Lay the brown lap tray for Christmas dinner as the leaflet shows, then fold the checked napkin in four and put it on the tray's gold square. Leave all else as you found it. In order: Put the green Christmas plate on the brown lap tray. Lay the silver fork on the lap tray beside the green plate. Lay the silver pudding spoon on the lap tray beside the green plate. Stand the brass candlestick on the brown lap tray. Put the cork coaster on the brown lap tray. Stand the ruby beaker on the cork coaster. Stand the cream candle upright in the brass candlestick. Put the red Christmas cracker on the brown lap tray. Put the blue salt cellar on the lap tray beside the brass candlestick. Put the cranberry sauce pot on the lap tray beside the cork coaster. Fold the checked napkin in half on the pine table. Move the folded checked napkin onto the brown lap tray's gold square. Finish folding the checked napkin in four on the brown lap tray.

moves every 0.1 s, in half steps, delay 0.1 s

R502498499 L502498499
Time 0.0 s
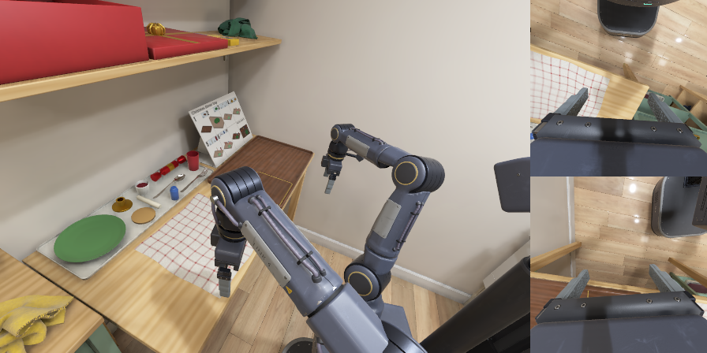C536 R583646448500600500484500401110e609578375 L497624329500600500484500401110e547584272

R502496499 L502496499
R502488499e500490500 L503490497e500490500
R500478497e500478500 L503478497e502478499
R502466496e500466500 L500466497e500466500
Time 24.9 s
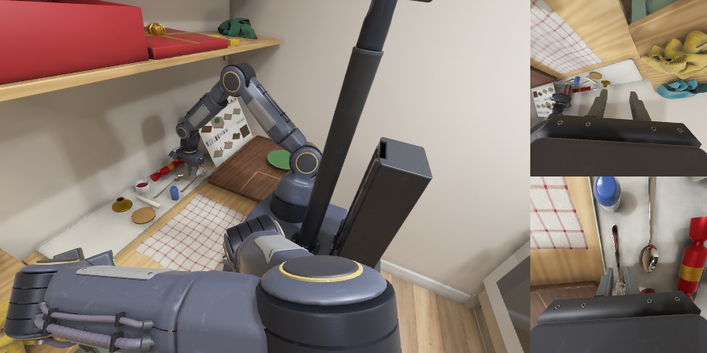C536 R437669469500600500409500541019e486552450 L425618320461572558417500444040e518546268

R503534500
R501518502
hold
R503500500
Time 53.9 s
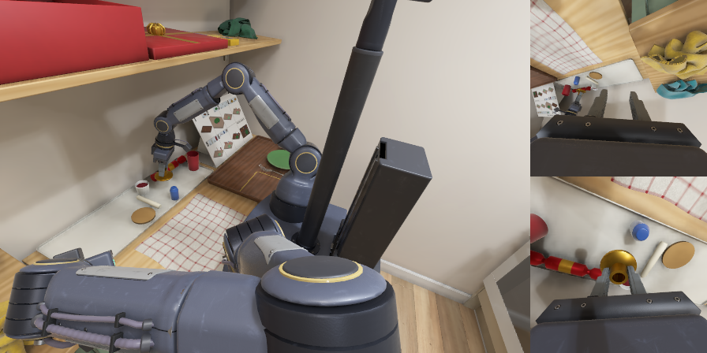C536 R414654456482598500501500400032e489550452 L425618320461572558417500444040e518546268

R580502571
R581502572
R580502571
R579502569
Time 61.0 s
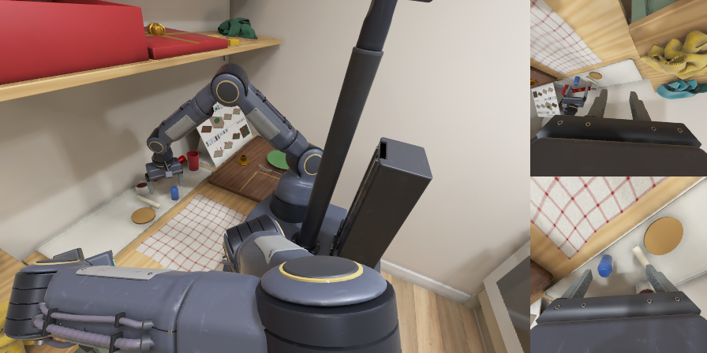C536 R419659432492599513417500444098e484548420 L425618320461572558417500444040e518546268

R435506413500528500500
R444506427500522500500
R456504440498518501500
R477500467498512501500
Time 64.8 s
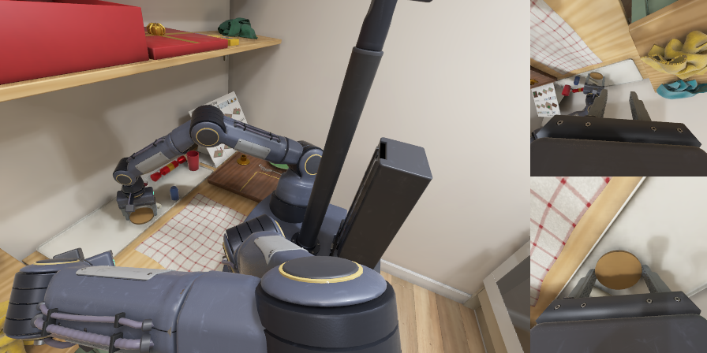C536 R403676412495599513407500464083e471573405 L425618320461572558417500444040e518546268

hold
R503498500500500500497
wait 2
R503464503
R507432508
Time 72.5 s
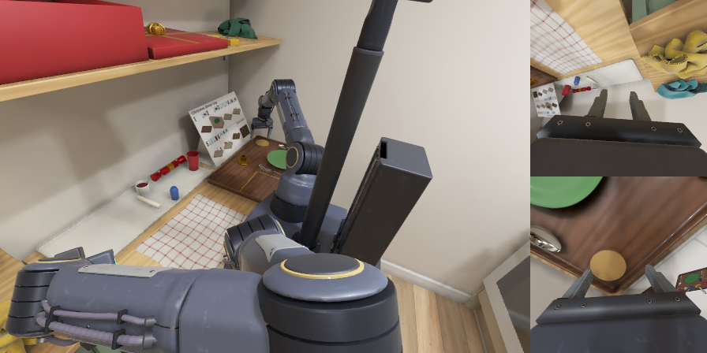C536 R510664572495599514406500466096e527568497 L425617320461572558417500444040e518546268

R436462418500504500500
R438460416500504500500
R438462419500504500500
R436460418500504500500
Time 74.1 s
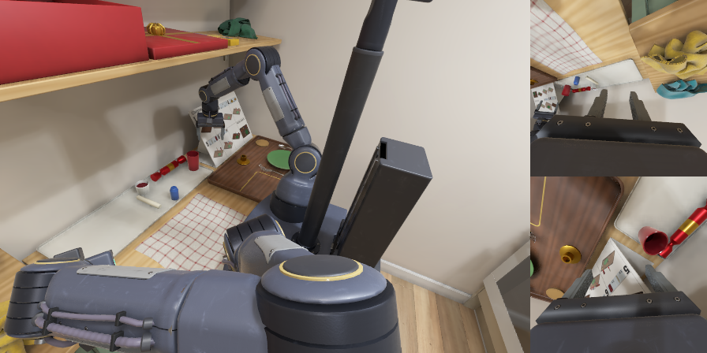C536 R449639507497599517402501478096e503539455 L425617320461572558417500444040e518546268

R423532472498504501500
R439530482
R467518492
R489506496501500502500
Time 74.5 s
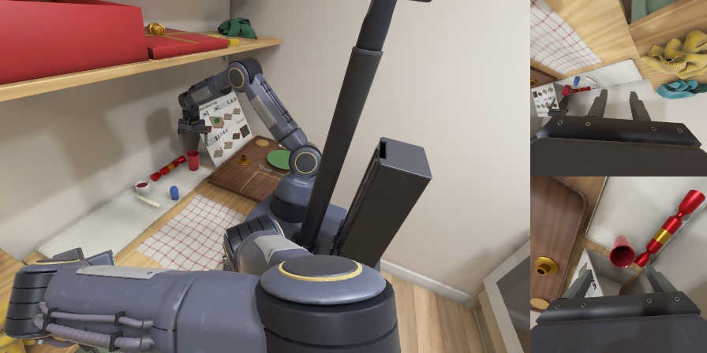C536 R432646500497599517402501481096e490549453 L425617320461572558417500444040e518546268

hold
hold
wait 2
R504500502
R505500503
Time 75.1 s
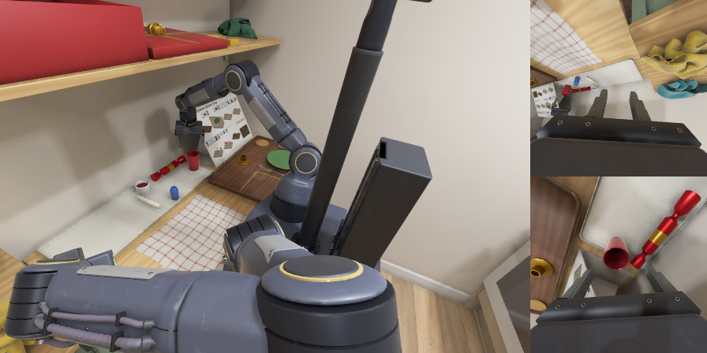C536 R430647500497598517402500481096e489550452 L425617320461572558417500444040e518546268

hold
hold
hold
R503524500500502500497
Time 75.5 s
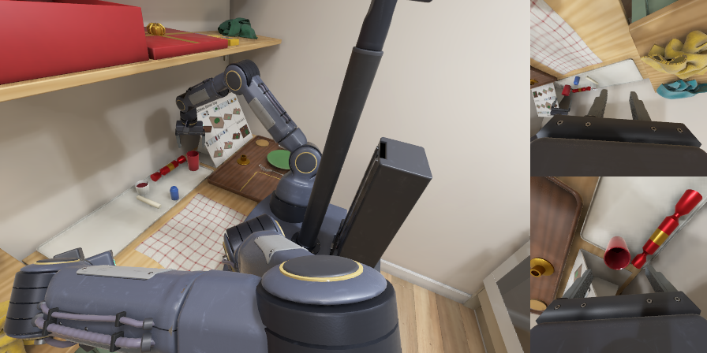C536 R431647500497598517402500481096e489550453 L425617320461572558417500444040e518546268

R504550499
R504558499
R502552499498500501497
R502546499
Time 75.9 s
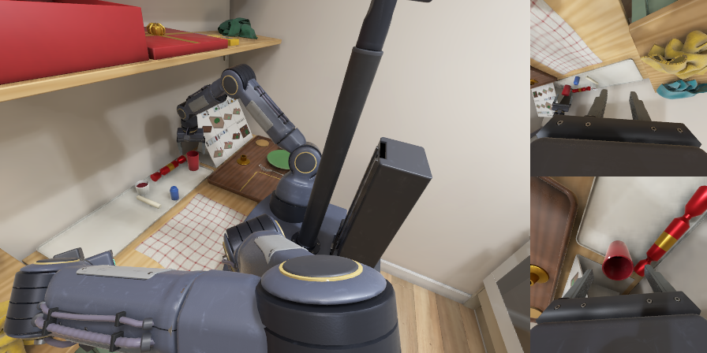C536 R431657500497598517402500482090e486554454 L425617320461572558417500444040e518546268

R503542500500500500497
R501524502
R501506502500500500497
hold
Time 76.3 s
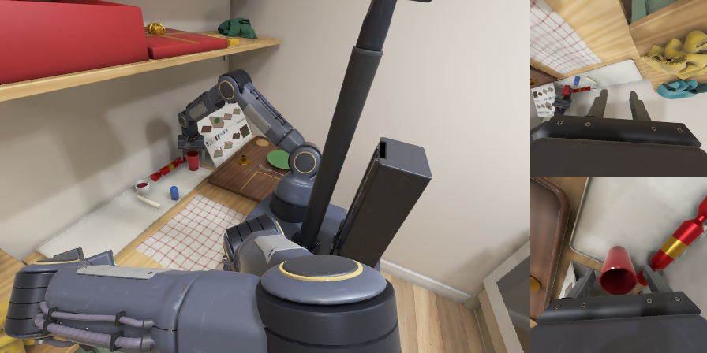C536 R431664500497599517402500482084e484558455 L425617320461572558417500444040e518546268

R502498499501500502497
hold
R503498500500500500497
hold
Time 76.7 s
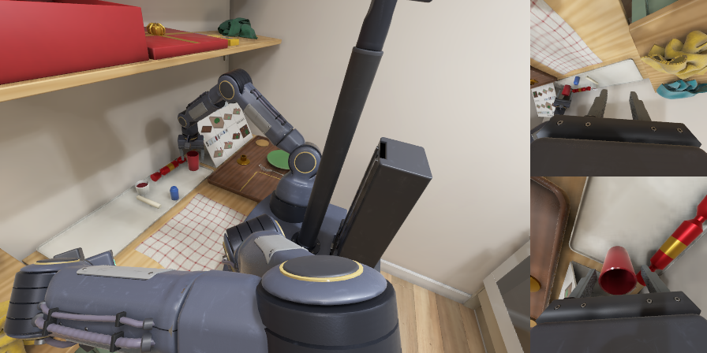C536 R431664500497598517402500482078e484558455 L425617320461572558417500444040e518546268

R501498502500500500497
hold
R502500499500500500497
hold
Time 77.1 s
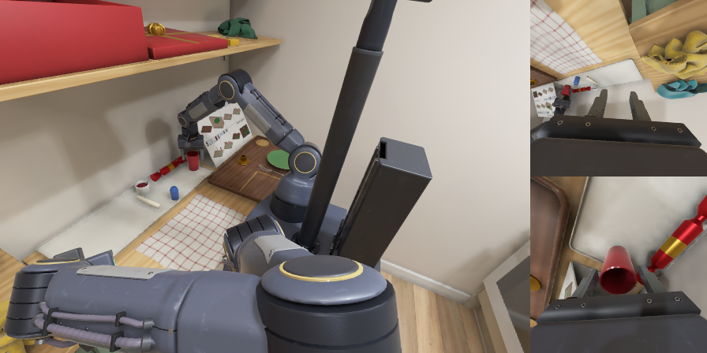C536 R431664500497598517402500482072e484558455 L425617320461572558417500444040e518546268

R503498500500500500497
hold
R501498502500500500497
hold
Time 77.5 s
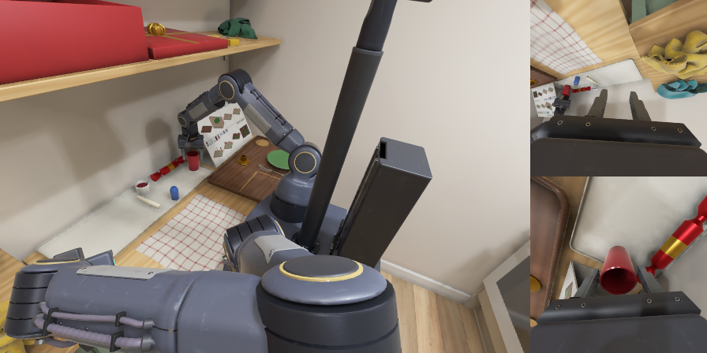C536 R431664500497598517402500482066e484558455 L425617320461572558417500444040e518546268

R503500500498500501497
hold
R503498500500500500497
hold
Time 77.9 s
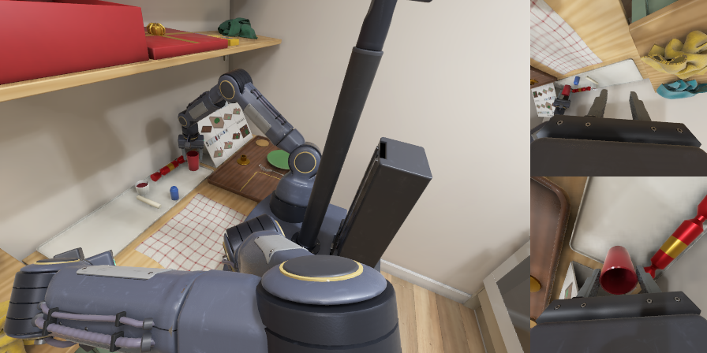C536 R431664500497599517402500482060e484558455 L425617320461572558417500444040e518546268

R500498500500500500497
hold
R502500499500500500497
R503500500
hold
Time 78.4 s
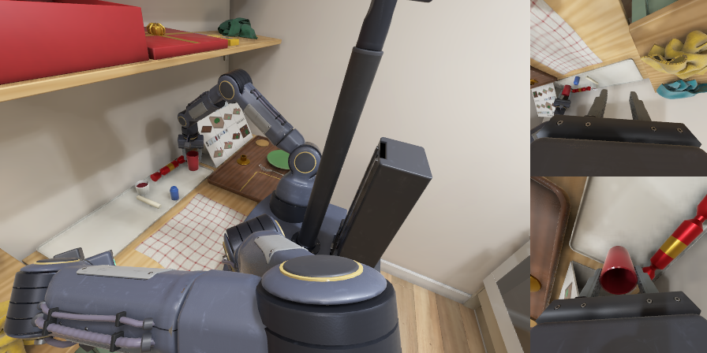C536 R431664500497599517402500482057e484558455 L425617320461572558417500444040e518546268

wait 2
R503466500
R510438499
R541438496501498502500
R581460493500496500500
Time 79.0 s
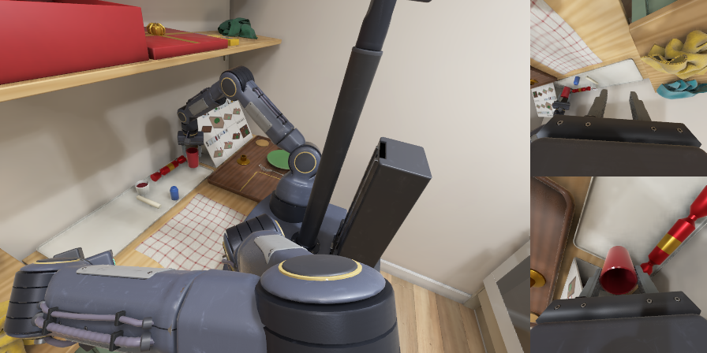C536 R431657500497599517402500482057e486554454 L425617320461572558417500444040e518546268

R600478493500496500500
R607490495500496500500
R609494503500494500500
R605494520500494500500
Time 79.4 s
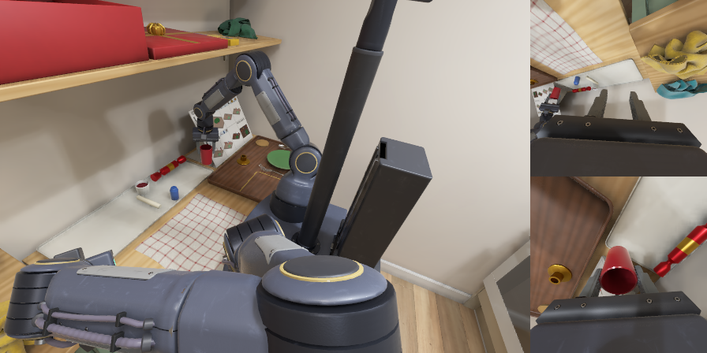C536 R451652498496598517402500479057e499541453 L425617320461572558417500444040e518546268

R595494542499494498500
R585494561499494498500
R574494579500494500500
R564494585500494500500
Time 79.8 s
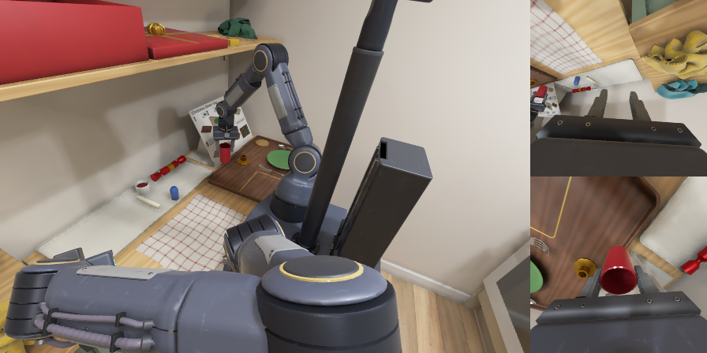C536 R471651507496599517403500474057e512536459 L425617320461572558417500444040e518546268

R556494589500494500500
R555494593500494500500
R556494595500494500500
R555494593500494500500
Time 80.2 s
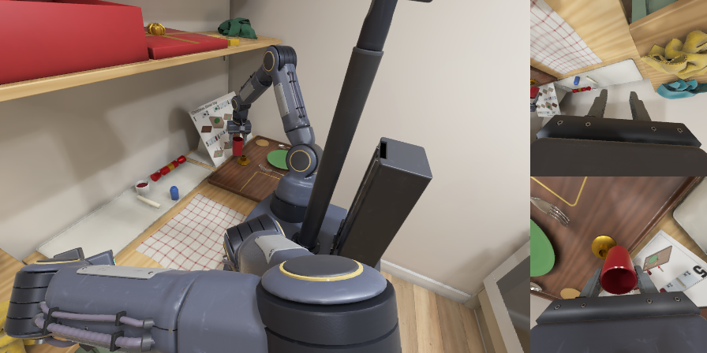C536 R484650526495599516405500470057e519538469 L425617320461572558417500444040e518546268

R555492593503494500500
R555492590503492500500
R555494590500492500500
R555494590500494500500
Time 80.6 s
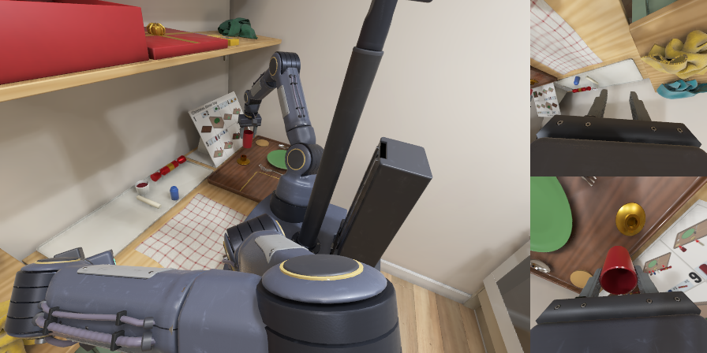C536 R496649546494598516406500465057e525544479 L425617320461572558417500444040e518546268

R555494593500494500500
R553492592500494500500
R555494590501494502500
R553496589503494500500
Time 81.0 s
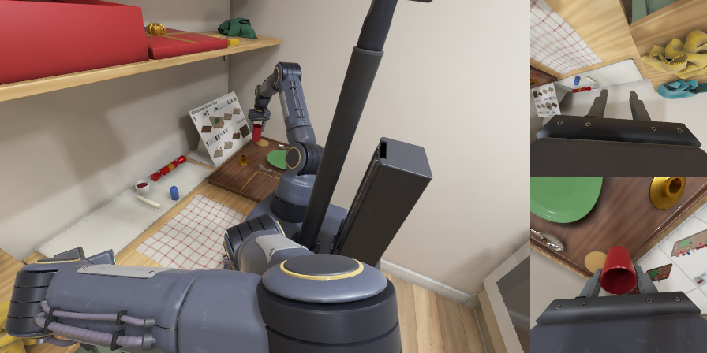C536 R507648566493599515408500460057e529555489 L425617320461572558417500444040e518546268

R541512568
R523524538501498502500
R512518516
hold
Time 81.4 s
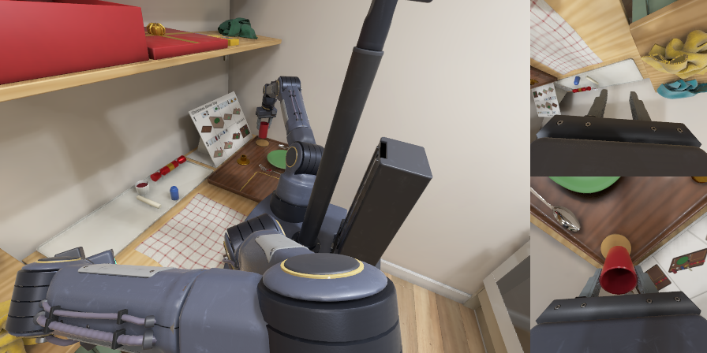C536 R516651580493599515410500457057e533568498 L425617320461572558417500444040e518546268

R500496500
hold
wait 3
R500496497
R499496496
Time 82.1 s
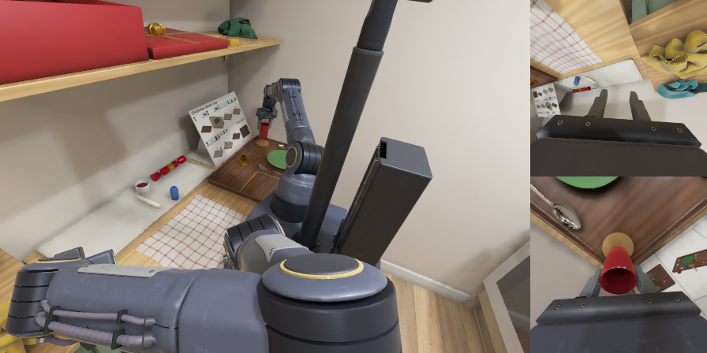C536 R516652581492598516410500457057e533569499 L425617320461572558417500444040e518546268

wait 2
R502496499
hold
R502506499500498500500
R502522499
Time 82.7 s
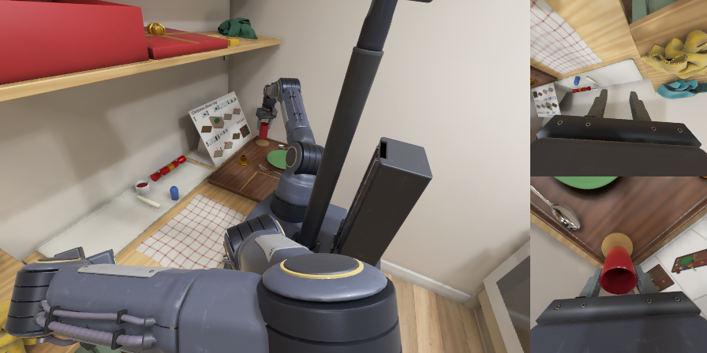C536 R516652581492598516410500457057e533569498 L425617320461572558417500444040e518546268

R504534499
R503536497
R502528499
R502518499
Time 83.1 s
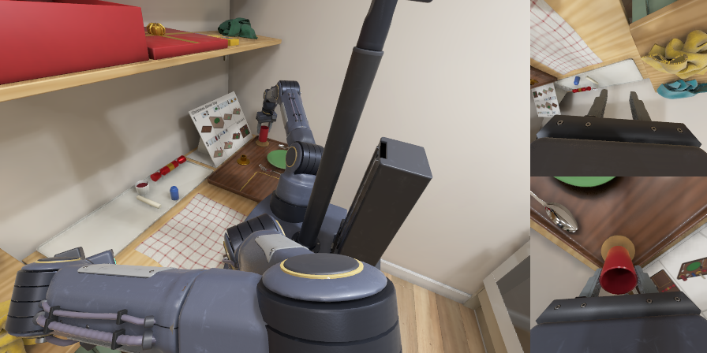C536 R516658581492599515410500457057e533572500 L425617320461572558417500444040e518546268

R502508499
hold
R500498497502500499500
hold
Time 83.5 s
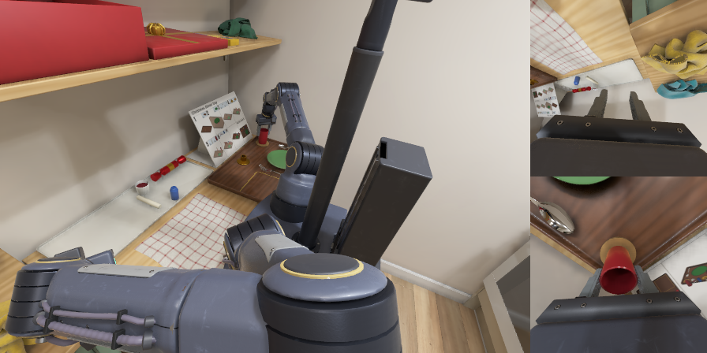C536 R516661581492598515410500456057e533574500 L425617320461572558417500444040e518546268

hold
R502498499500500500513
hold
hold
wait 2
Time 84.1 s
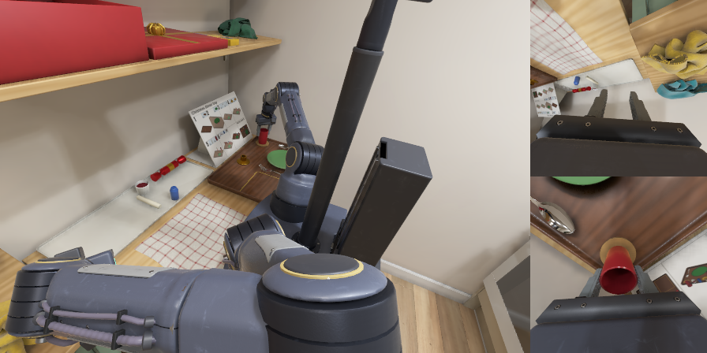C536 R516661581493598516410501456057e533573500 L425617320461572558417500444040e518546268

hold
hold
hold
R502464499
R498432491500494500500
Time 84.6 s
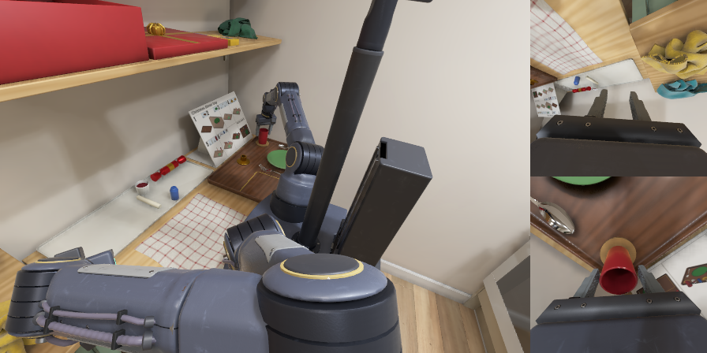C536 R516661581493599516410501456070e533573500 L425617320461572558417500444040e518546268

R488424462502476499500
R478434432503456497500
R472444413503444497500
R468454406503440495500
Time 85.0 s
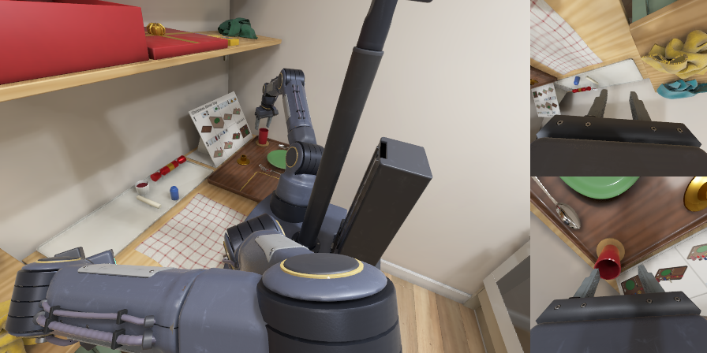C536 R513646572491598516422503438070e534559494 L425617320461572558417500444040e518546268

R464460401503436495500
R461466404503436495500
R457474408503436497500
R451480407503436497500
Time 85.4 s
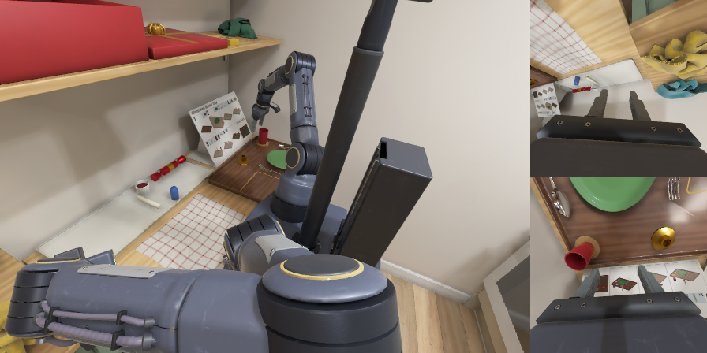C536 R504638551487598514460507409070e538543482 L425617320461572558417500444040e518546268

R447490411503438495500
R438498411503438495500
R432506413502438496500
R429512416503438497500
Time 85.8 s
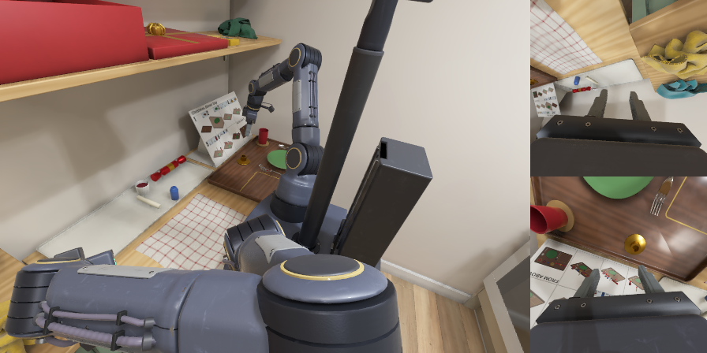C536 R492636532485598510506511401070e540536474 L425617320461572558417500444040e518546268

R429516421505440496500
R428518420505440496500
R425518420503440497500
R428520420503440497500
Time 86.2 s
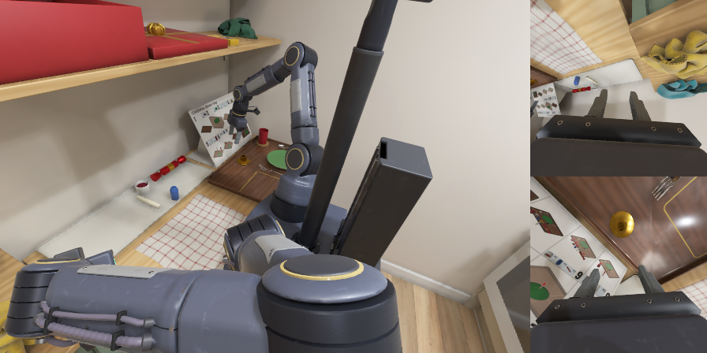C536 R476640514484599506550513414070e536536473 L425617320461572558417500444040e518546268

R429518421503442497500
R429518421505442496500
R429518421505440496500
R430518423503440497500
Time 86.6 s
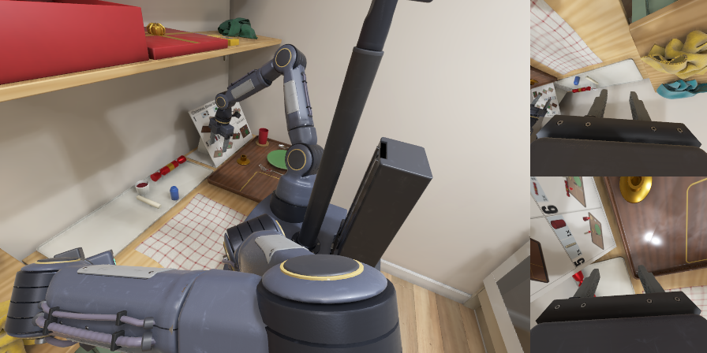C536 R460644497486599502582513445070e528539474 L425617320461572558417500444040e518546268

R429518421503440497500
R429518421505442496500
R430516423505442496500
R429518421503440497500
